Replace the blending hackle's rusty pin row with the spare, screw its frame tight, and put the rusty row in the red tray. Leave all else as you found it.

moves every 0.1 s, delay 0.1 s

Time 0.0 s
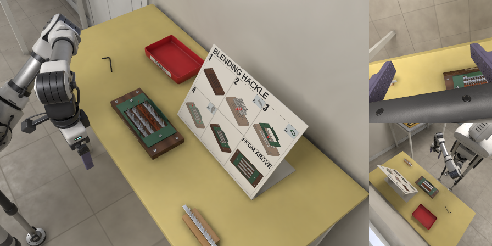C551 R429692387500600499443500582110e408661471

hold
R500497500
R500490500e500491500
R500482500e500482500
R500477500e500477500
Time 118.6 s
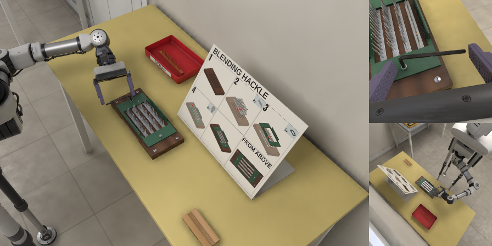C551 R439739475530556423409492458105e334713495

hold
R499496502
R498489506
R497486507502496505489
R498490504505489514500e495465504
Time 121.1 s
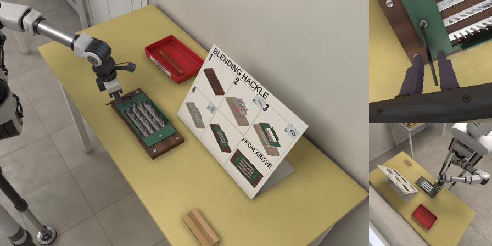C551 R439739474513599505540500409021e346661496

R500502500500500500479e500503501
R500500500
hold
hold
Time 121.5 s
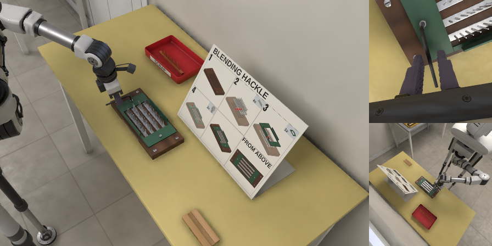C551 R439739474513599505540500409021e346662496

hold
hold
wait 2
R500500501500501500500
R500499503499508503500
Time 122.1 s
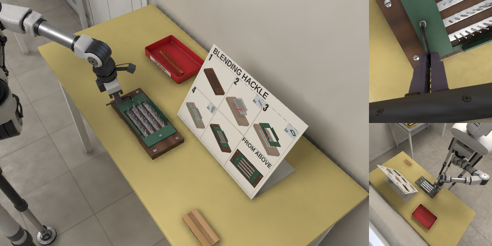C551 R439739474513599505540500408004e346662496

R499497507498515507500
R500497509497520509500
R500497510498521508500
R500498510500522505500
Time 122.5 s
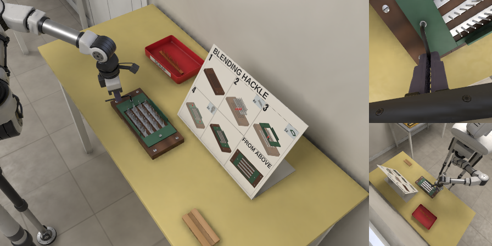C551 R439738476505600501523499403004e349663497

R501499511501523502500
R501500511501524501500
R502500511500524500500
R503500511500524500500
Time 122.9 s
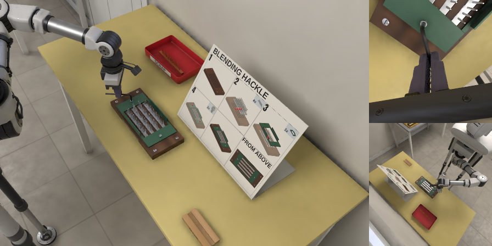C551 R439737480500600499490499401004e351666498

R505500512501524499500
R506500512501524499500
R507500511501524499500
R508500511501524499500
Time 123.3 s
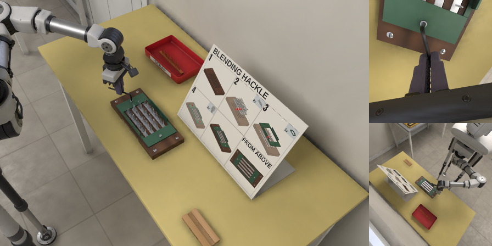C551 R440737484499600499456498410004e351669499

R510500511501524499500
R511500510501524498500
R512501509501524498500
R513500508501524498500
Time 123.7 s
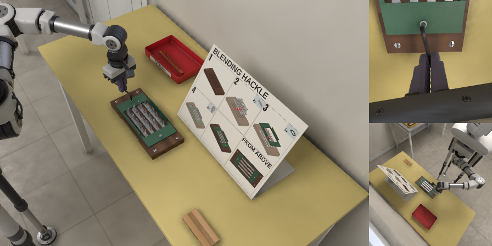C551 R442737487498600498425498434004e354672501

R514500508501524498500
R515500507501524497500
R516500505501524497500
R517500504501525497500
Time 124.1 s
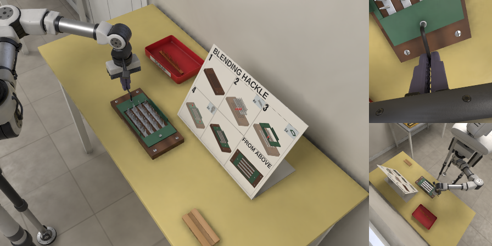C551 R446737489498600499407497463004e358674502

R518500503501525497500
R518500501500524497500
R519500499500524497500
R519500498500523496500
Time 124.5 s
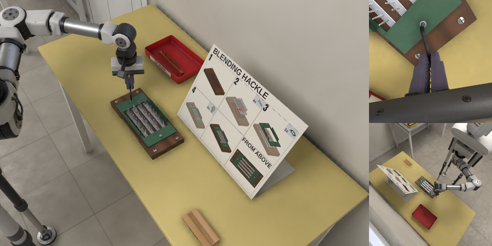C551 R449737490497600500400497497004e362676502

R518500497500520496500
R515500497499512496500
hold
hold
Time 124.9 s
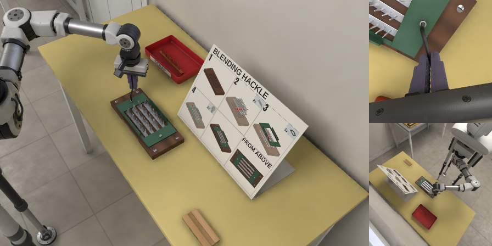C551 R452737490497600500402497519004e364677503

R507500498500497496500
R503500499500493496500
R500500500500491497500
R497501500500491498500
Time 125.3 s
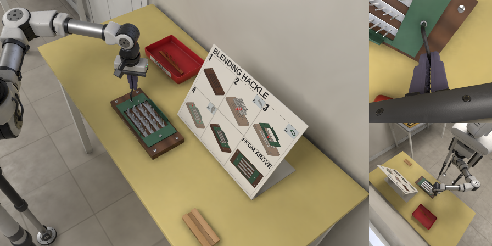C551 R452737490498600500401498515004e363677502

hold
R499501500500497499500
hold
R500500500
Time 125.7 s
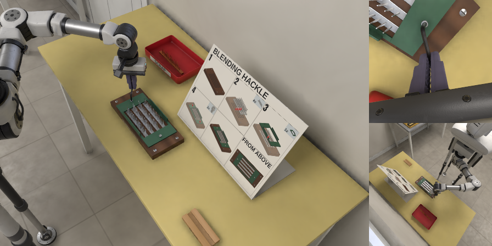C551 R451737490500600500400500507004e361677502

R500498500
R500493500
R501484498
R502476495
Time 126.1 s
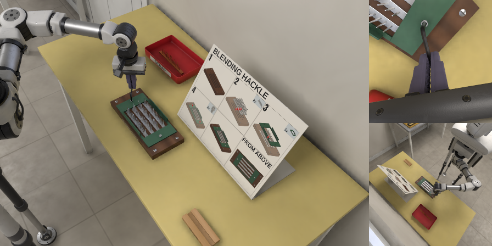C551 R451736490500600500400500507004e361676502

R507473485500498500500
R512475476500492500500
R512484475500477500500
R510492479500461500500
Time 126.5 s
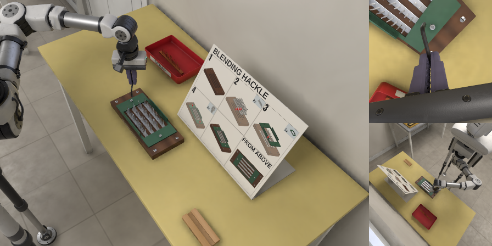C551 R453726484500600500400500502004e364670501

R509496481500450500500
R509497480500446500500e512486496
R511498476500445499500e516498499
R513499472500445499500e519495497
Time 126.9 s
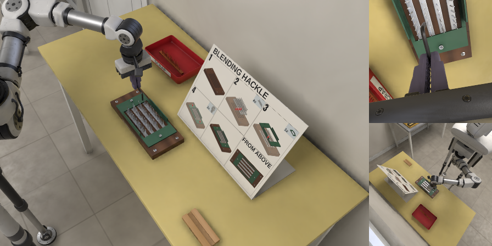C551 R457723475500600500420500440004e370663499

R515499469500445499500e523489494
R516499467500445500500e526494495
R516500466500445500500e528504498
R516500467500445499500e529508498
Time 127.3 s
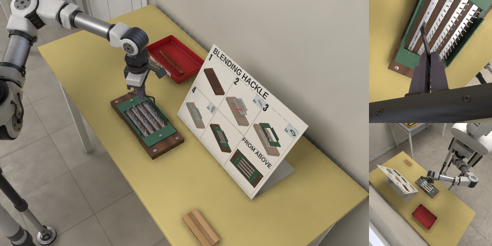C551 R463723462500600500487500401004e379661497

R516500466500445499500e529508497
R516500466500445499500e530503493
R515500469500444500500e530504492
R514500471500444500500e527497490
